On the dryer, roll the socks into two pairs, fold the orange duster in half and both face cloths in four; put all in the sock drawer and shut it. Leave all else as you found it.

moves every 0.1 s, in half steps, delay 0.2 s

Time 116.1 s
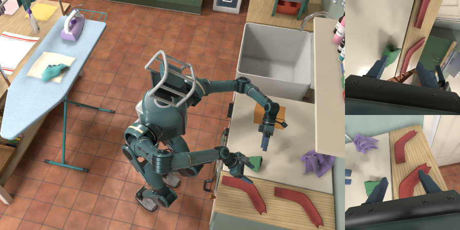C552 R597862443575564483478500402074e490802425 L616873485484571431484430431070e601861589

R574542493498502498500
R580550493e572544526
R582552492e570550528
R576552493500500498500e564554527
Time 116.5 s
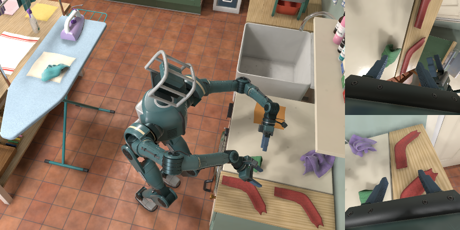C552 R612871442575563482477500403074e504811429 L616873485484571431485430431070e601861589

R568552492e555560524
R557550491498500496500e544566515
R551548492e538570512
R543546491
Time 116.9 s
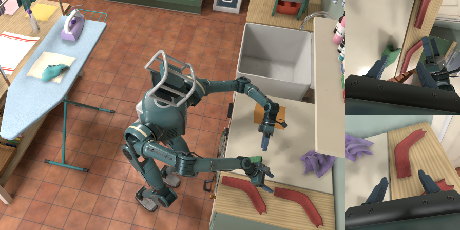C552 R627882441576562482477500403074e516823434 L616873485484571431485430431070e601861589

R535544492
R527540493
R522536495
R514528496
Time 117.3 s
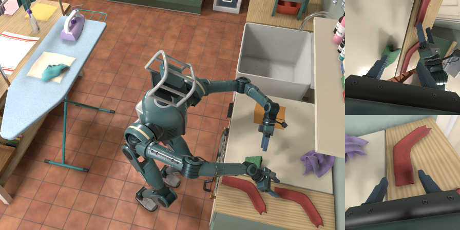C552 R635892439576562482477500403074e522835437 L616873485484571431485430431070e601861589

R508518499
R504510498
hold
hold
